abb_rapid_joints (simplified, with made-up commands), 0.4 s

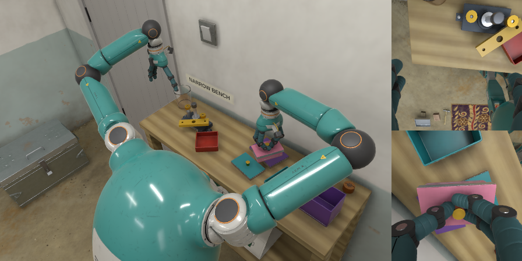R joints 126 61 -83 111 -67 87 110, 427 -97 1032, 0 0 -100, -83 55 0, 1, tips 0 -11 144, 12 2 144, -12 13 146. L joints 130 103 -83 103 -66 109 -59, 399 407 1132, 0 0 -100, 0 -100 0, 126, tips 0 75 145, 12 -74 147, -12 -74 147. Torso joints 431. Base. Camera -232 -498 1812, 48 57 -67, 68 -72 -13
T_ROB_R: MoveAbsJ [126.0,60.7,-82.9,110.6,-67.5,86.9,109.5], v10, fine, tool0;
T_ROB_R: g_MoveTo 1.2;
T_ROB_R: Set_thumb [0.0,-10.7,144.1];
T_ROB_R: Set_index [11.5,2.1,143.7];
T_ROB_R: Set_middle [-11.5,13.1,146.4];
T_ROB_L: MoveAbsJ [130.1,102.9,-82.8,103.0,-66.2,109.2,-58.8], v10, fine, tool0;
T_ROB_L: g_MoveTo 126.1;
T_ROB_L: Set_thumb [0.0,75.1,145.4];
T_ROB_L: Set_index [11.5,-74.1,146.5];
T_ROB_L: Set_middle [-11.5,-74.1,146.5];
Set_torso [431.0];
Set_base [0.0,0.0,0.0];

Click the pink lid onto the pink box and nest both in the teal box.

T_ROB_R: MoveAbsJ [121.8,72.3,-80.0,120.4,-67.8,88.0,90.5], v200, fine, tool0;
T_ROB_R: g_MoveTo 0.0;
T_ROB_R: Set_thumb [0.0,-4.7,141.5];
T_ROB_R: Set_index [11.5,1.7,143.6];
T_ROB_R: Set_middle [-11.5,4.6,143.4];
T_ROB_L: MoveAbsJ [130.1,102.9,-82.9,103.1,-66.3,109.2,-58.8], v10, fine, tool0;
